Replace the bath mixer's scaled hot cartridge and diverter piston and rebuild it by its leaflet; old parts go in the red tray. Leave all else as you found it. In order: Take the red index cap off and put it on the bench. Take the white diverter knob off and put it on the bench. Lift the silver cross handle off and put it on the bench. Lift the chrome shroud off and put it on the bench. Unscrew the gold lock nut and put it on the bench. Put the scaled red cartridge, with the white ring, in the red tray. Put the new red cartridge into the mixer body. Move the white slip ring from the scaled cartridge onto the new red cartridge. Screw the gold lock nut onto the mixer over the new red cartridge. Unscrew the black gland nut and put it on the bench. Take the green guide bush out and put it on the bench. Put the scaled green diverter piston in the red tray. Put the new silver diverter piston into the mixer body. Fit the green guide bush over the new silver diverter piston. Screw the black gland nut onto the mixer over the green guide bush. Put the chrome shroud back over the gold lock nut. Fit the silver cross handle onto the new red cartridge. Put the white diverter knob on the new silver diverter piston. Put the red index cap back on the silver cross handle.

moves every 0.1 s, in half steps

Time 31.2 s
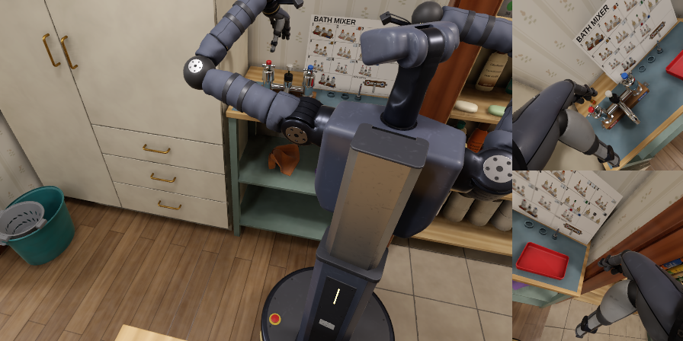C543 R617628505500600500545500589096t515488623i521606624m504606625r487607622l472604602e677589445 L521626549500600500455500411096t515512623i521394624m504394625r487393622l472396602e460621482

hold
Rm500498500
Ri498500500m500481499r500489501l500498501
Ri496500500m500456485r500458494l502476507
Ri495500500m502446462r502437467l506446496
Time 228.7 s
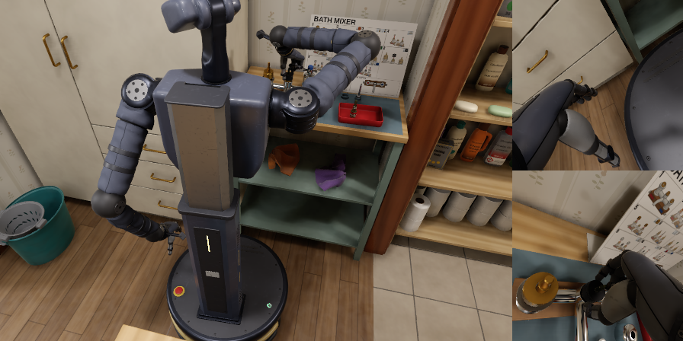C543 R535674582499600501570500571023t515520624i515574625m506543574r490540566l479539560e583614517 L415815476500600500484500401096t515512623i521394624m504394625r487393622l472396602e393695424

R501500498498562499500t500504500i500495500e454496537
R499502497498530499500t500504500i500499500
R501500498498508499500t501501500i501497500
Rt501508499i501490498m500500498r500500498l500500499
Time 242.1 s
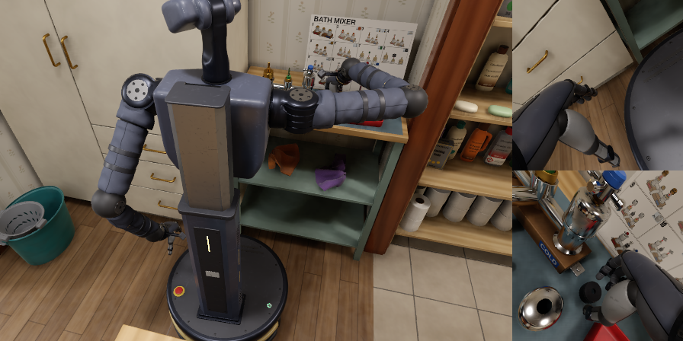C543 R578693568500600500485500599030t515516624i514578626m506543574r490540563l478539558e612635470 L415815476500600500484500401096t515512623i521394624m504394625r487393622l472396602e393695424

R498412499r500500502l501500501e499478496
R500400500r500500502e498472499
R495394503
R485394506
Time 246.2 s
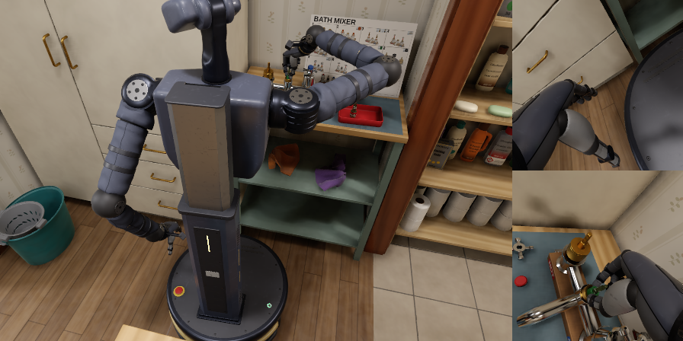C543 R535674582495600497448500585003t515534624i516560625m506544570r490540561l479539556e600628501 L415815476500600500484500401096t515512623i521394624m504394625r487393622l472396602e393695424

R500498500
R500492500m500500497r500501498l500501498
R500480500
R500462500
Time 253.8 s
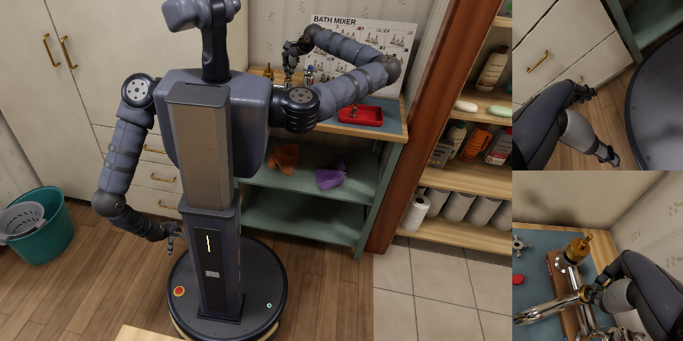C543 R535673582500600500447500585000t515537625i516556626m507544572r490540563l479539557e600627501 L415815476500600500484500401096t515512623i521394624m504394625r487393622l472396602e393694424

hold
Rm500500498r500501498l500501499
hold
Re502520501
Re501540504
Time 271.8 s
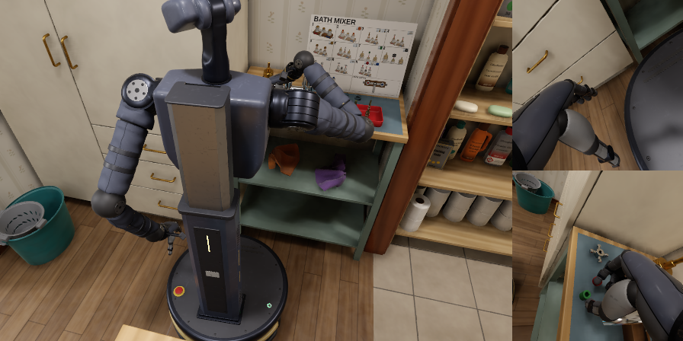C543 R518689553496600496419500559016t515525625i515568626m507544574r490541565l478539559e590679495 L415815476500600500484500401096t515512623i521394624m504394625r487393622l472396602e393695424

hold
hold
hold
R501512503500498500500
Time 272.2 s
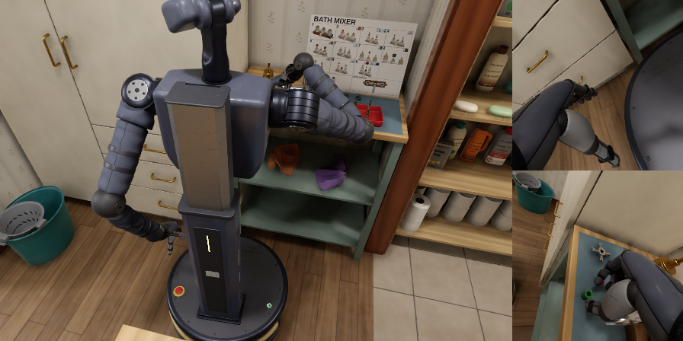C543 R518690553496600495419500559016t515525625i515568626m507544574r490541565l478539559e590680494 L415815476500600500484500401096t515512623i521394624m504394625r487393622l472396602e393695424

R501524503
R500526500
R500522500
R500512500
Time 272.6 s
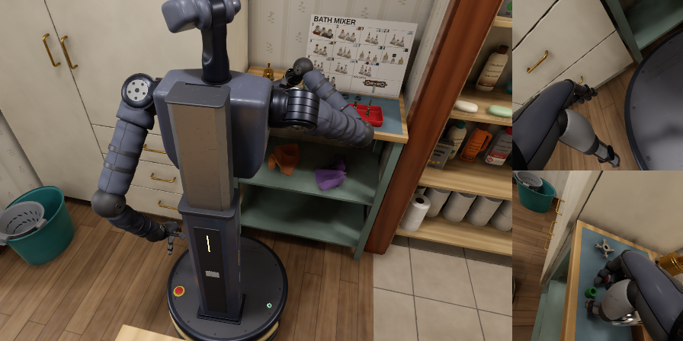C543 R518696553496600495419500558016t515525625i515568626m507544574r490541565l478539559e590681492 L415815476500600500484500401096t515512623i521394624m504394625r487393622l472396602e393695424

R500504500
hold
Rt500506500i500493500
Rt500507500
Rt500506500i500492500
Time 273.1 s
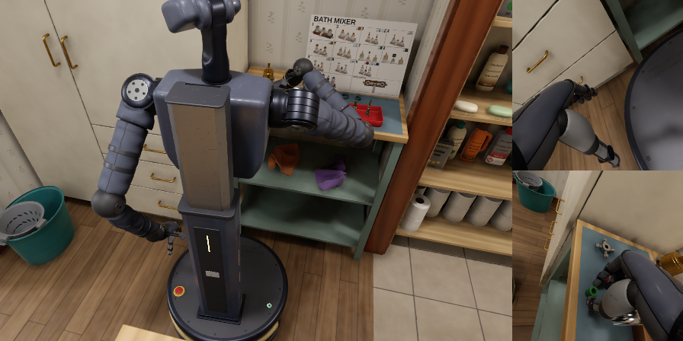C543 R518696553496600495419500558007t515531625i515562626m507544574r490541565l478539559e590681492 L415815476500600500484500401096t515512623i521394624m504394625r487393622l472396602e393695424

Rt500505500i501492500
Rt500505500i501492500
Rt501504499i501494498
Rt501507497i501492496m500500497r500500498l501500498
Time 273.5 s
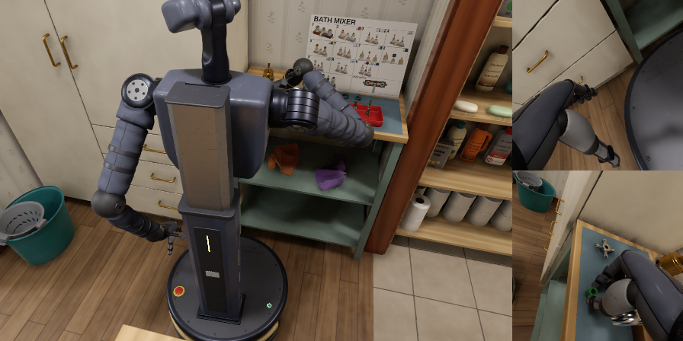C543 R518696553496600495419500558005t515531625i516559627m507544574r490541565l478539559e590681492 L415815476500600500484500401096t515512623i521394624m504394625r487393622l472396602e393695424

Ri501494497r500500497
Rt501507498m500500497l501500497
Rm500500497r500500497
Rm500500497r500500497l500500498
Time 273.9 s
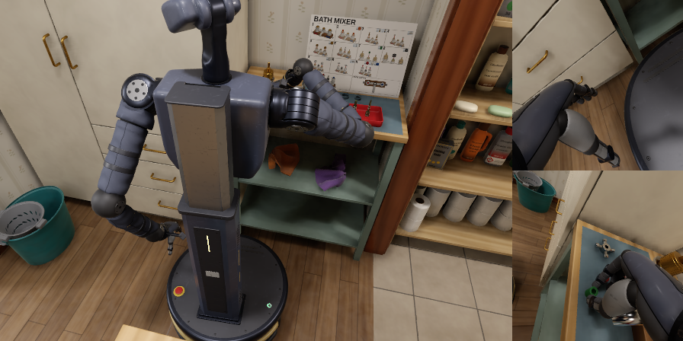C543 R518696553496600495419500558004t515532624i516559626m507544570r490541562l479539556e590681492 L415815476500600500484500401096t515512623i521394624m504394625r487393622l472396602e393695424

R500498500
R500488500m500500497r500501498l500501498
R501472503
R506448513500506500500
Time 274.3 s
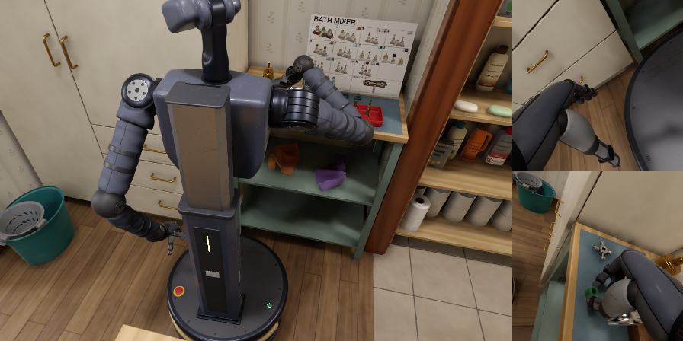C543 R518692554496600495419500558004t515532624i516559626m507544567r490541559l478540554e590680493 L415815476500600500484500401096t515512623i521394624m504394625r487393622l472396602e393695424

R515428526500510500500
R526420542500516500500
R536420556500524500500
R540424564502526501500
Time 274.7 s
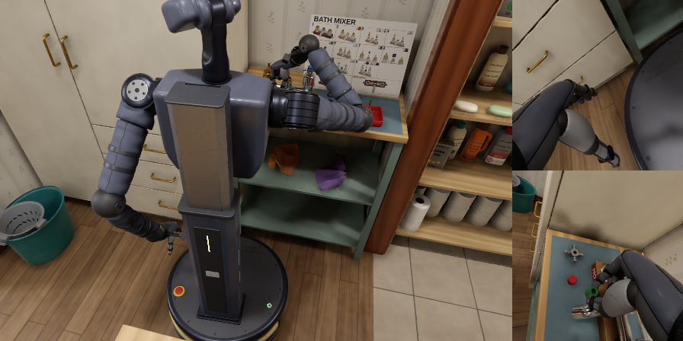C543 R524675564496600496428499569004t515532624i516559626m507544566r490541559l478540554e590673501 L415815476500600500484500401096t515512623i521394624m504394625r487393622l472396602e393695424

R540424564502526501500
R540424564502526501500
R539428561503526499500
R533442553503522499500
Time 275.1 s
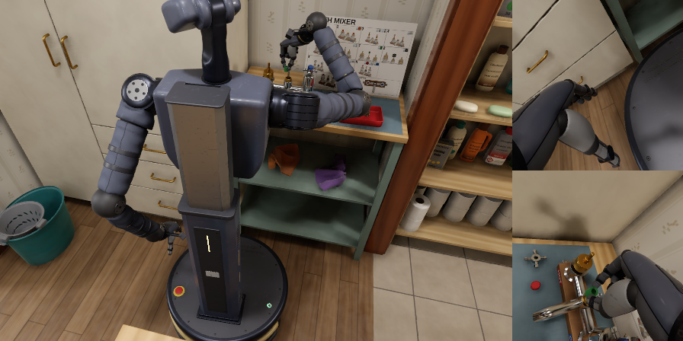C543 R532659577495600498442499582004t515532624i516559626m507544566r490541559l478540554e588663510 L415815476500600500484500401096t515512623i521394624m504394625r487393622l472396602e393695424

R525460540502518501500
R515488524
R509508511503504499500
R503512505
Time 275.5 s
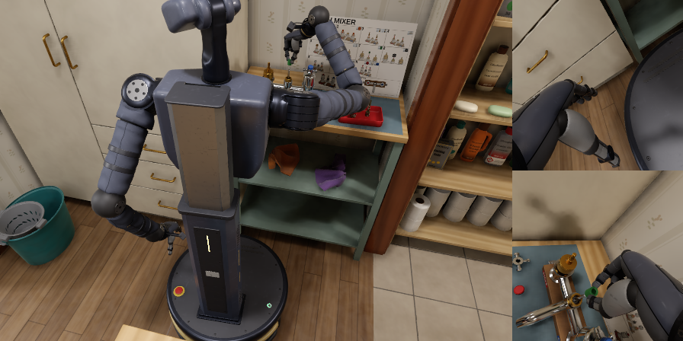C543 R535657582495600500448498585004t515532624i516559626m507544566r490541559l478540554e587660513 L415815476500600500484500401096t515512623i521394624m504394625r487393622l472396602e393695424

hold
hold
hold
R500508500498500499500
R500518500496500499500
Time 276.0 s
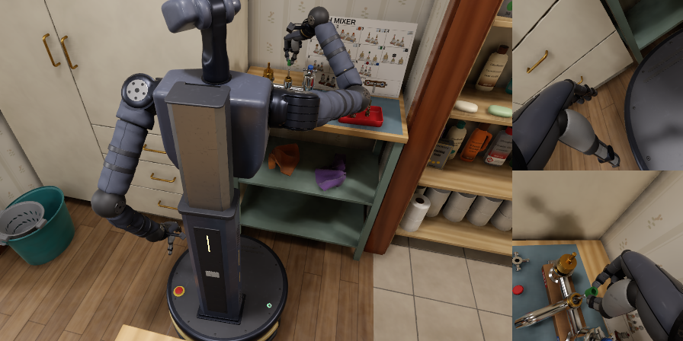C543 R535658582495600499448498585004t515532624i516559626m507544566r490541559l478540554e587660513 L415815476500600500484500401096t515512623i521394624m504394625r487393622l472396602e393695424

R500524500
R500528500
R501536498
R501542498
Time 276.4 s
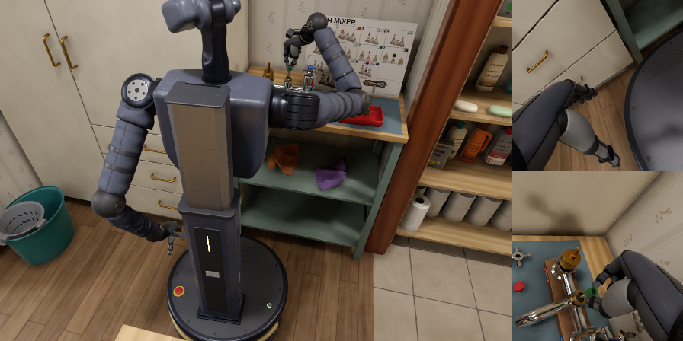C543 R535664582495600498448499585004t515532624i516559626m507544566r490541559l478540554e587663511 L415815476500600500484500401096t515512623i521394624m504394625r487393622l472396602e393695424

R500544500
R500542500
R498532499
R498520499
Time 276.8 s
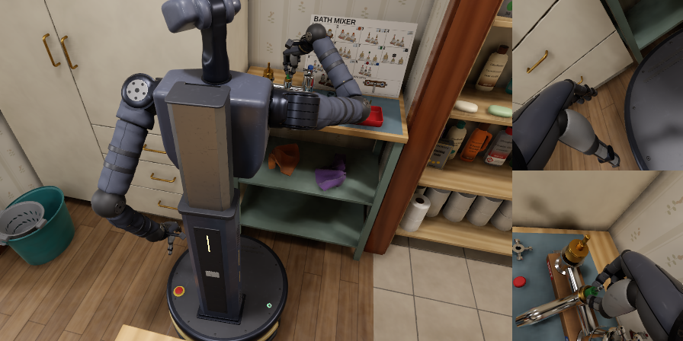C543 R535673582495600498448499585004t515532624i516559626m507544566r490541559l478540554e588668507 L415815476500600500484500401096t515512623i521394624m504394625r487393622l472396602e393695424

R500510500
hold
hold
Rt501505499i501495499
Rt500502500i500498500
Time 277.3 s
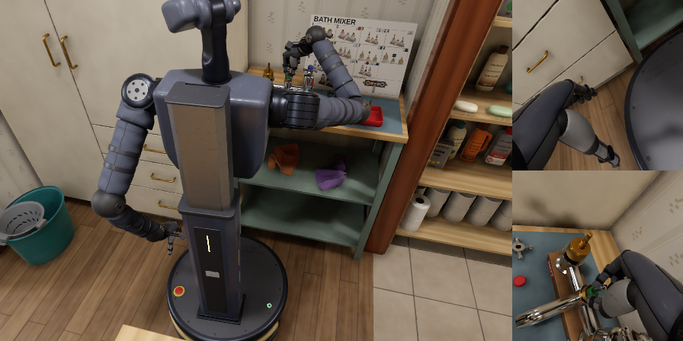C543 R535674582495600498448499585004t515532624i516559626m507544566r490541559l478540554e588668507 L415815476500600500484500401096t515512623i521394624m504394625r487393622l472396602e393695424

R500500500t500499500i500501500
Rt500498500i500502500
Rt500497500i500503500
Rt500496500i499504500
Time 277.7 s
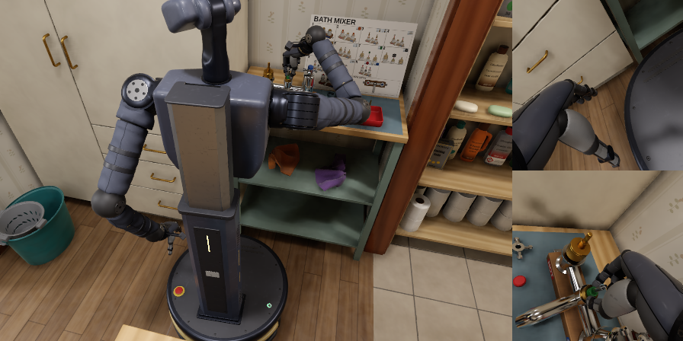C543 R535674582495600498448499585008t515529625i516561626m507544566r490541559l478540554e588668507 L415815476500600500484500401096t515512623i521394624m504394625r487393622l472396602e393695424

Rt500495500i499510499m500499503r500500502l500500502
Rt500497500i499507499m500499505l500500503
Rm500500505l500500503
Rm499500504r500500502
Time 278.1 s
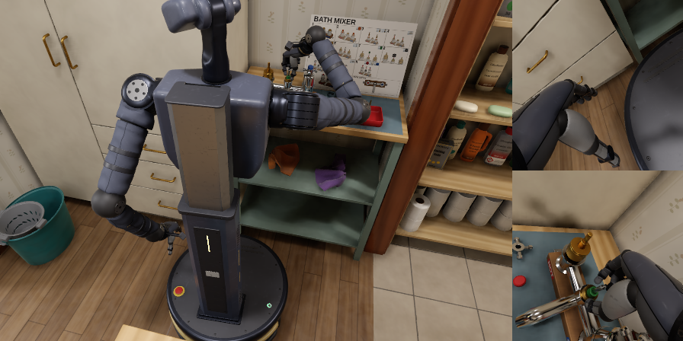C543 R535674582495600498448499585015t515525625i515569625m507543570r490541561l478540556e588668507 L415815476500600500484500401096t515512623i521394624m504394625r487393622l472396602e393695424

R500498500i500499500l500500502
R500488500m500500502r500500502
R500474500r500500502
R500454500r500500502l501500501
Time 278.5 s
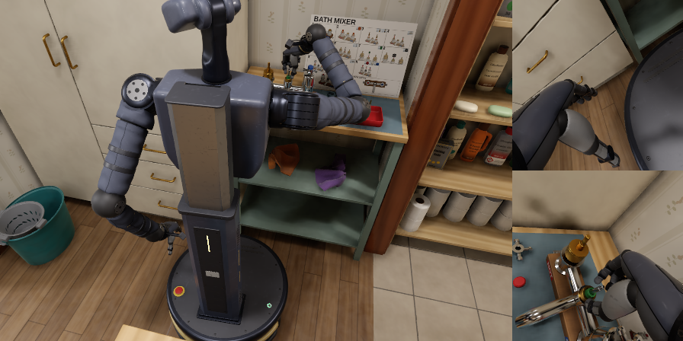C543 R535672582495600498448499585016t515525625i515569625m506543573r490541564l478540558e588667508 L415815476500600500484500401096t515512623i521394624m504394625r487393622l472396602e393695424

R500438500t500496500i500504500
R508434496498502499500t500491500i500509500r500499501l501499501
R522444492499506497500r500499501
R550464483501512498500
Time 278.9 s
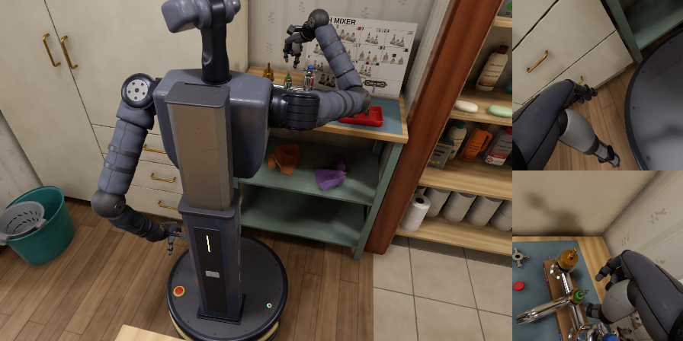C543 R537659581496600498449500586027t515518625i515576625m507543574r490541565l479539559e588660512 L415815476500600500484500401096t515512623i521394624m504394625r487393622l472396602e393695424

R574482474501520498500
R590492469501524498500
R595494468501526498500
R595494466501526496500
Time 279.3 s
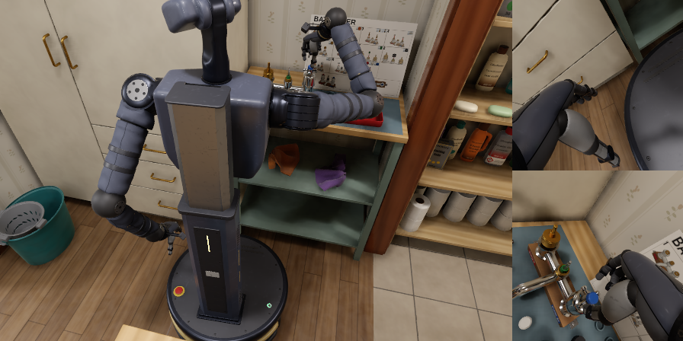C543 R555656576497600499465500594029t515516625i515577625m507543574r490540566l479539560e597659501 L415815476500600500484500401096t515512623i521394624m504394625r487393622l472396602e393695424

R593500468499526496500
R586518470499526496500
R574538474499524497500
R552558482501514498500
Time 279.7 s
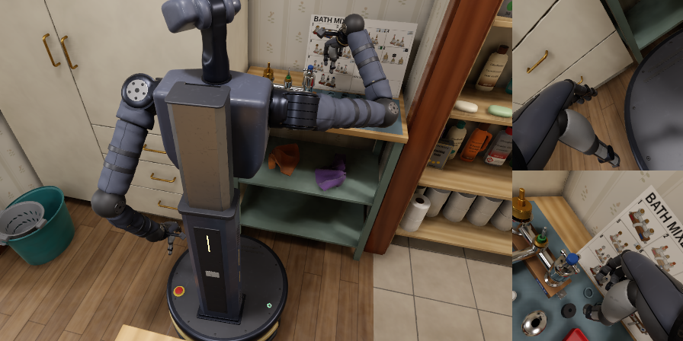C543 R572658570499600500481500598029t515516625i515577625m507543574r490540566l479539560e604658487 L415815476500600500484500401096t515512623i521394624m504394625r487393622l472396602e393695424

R531572489
R515582494
R504584499
R500582500
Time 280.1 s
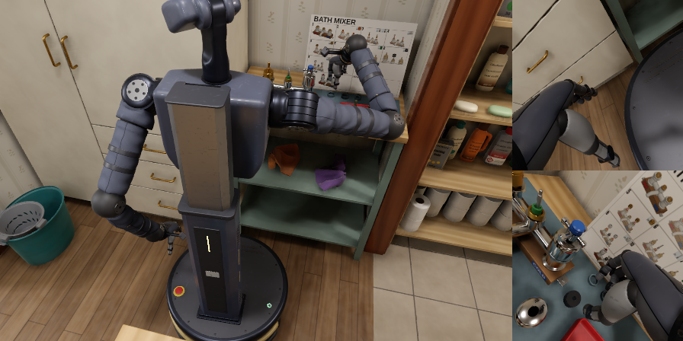C543 R579677568500600500485500599029t515516625i515577625m507543574r490540566l479539560e606663477 L415815476500600500484500401096t515512623i521394624m504394625r487393622l472396602e393695424

R498578499
R500560500
R500540500
R500518500
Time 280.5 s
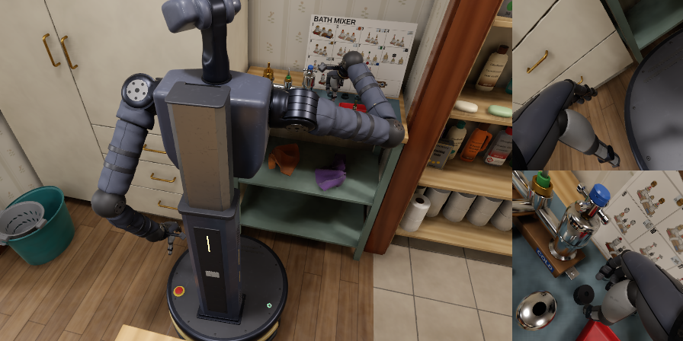C543 R578690568500600500485500599029t515516625i515577625m507543574r490540566l479539560e606667472 L415815476500600500484500401096t515512623i521394624m504394625r487393622l472396602e393695424

hold
hold
hold
hold
R500514500
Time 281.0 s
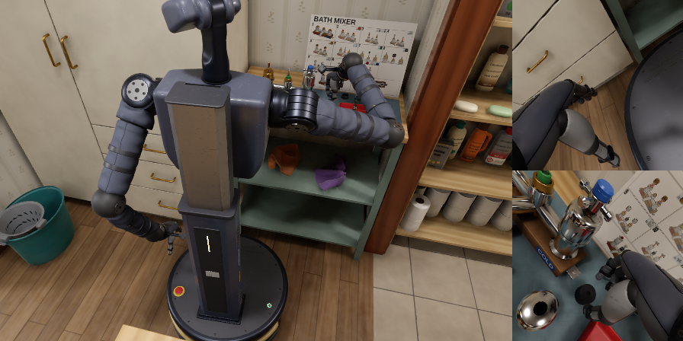C543 R578691568500600500485500599029t515516625i515577625m507543574r490540566l479539560e606667472 L415815476500600500484500401096t515512623i521394624m504394625r487393622l472396602e393695424

R500528500
R498534499
R500530500
R500518500
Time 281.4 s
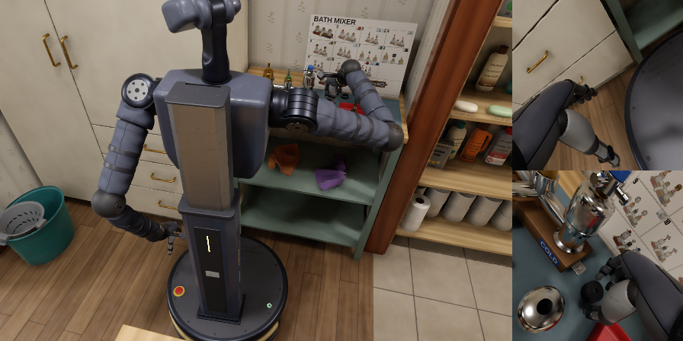C543 R578697568500600500485500599029t515516625i515577625m507543574r490540566l479539560e605668471 L415815476500600500484500401096t515512623i521394624m504394625r487393622l472396602e393695424

hold
hold
Rt500506500i500496500
Rt500507500i500495500
Rt500507500i500495500
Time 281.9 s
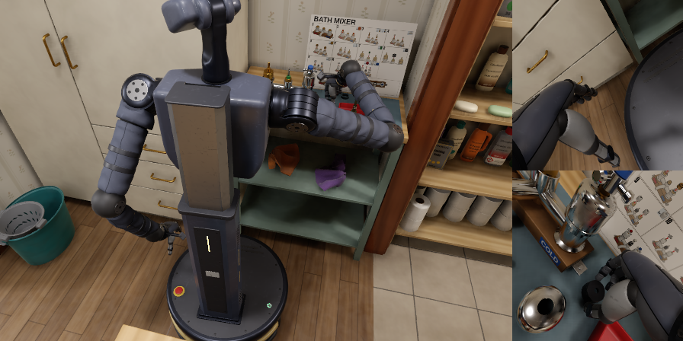C543 R578697568500600500485500599025t515519625i515575625m507543574r490540566l479539560e605669470 L415815476500600500484500401096t515512623i521394624m504394625r487393622l472396602e393695424

Rt500505500i500495500
Rt500505500i500495500
Rt500503499i500497499
Rt501510497i501491498m500500498r500500499l500500499
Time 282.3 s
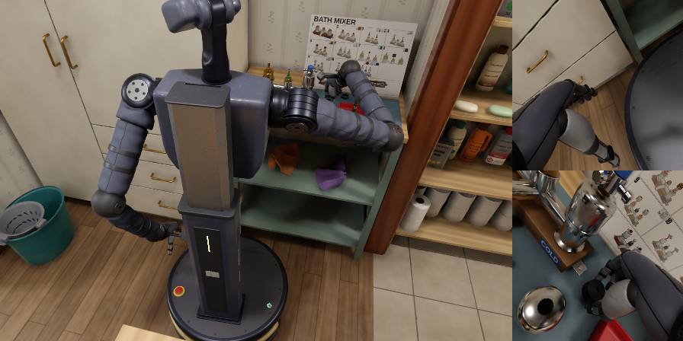C543 R578697568500600500485500599018t515524625i515572626m507543574r490540566l479539560e605669470 L415815476500600500484500401096t515512623i521394624m504394625r487393622l472396602e393695424

Rt501517495i502484496m500500497r500500497l500500497
Rt502519495i503482496m500500497l501500497
Ri503481495m500500497r500500497
Rm500500497r500500497l501501498
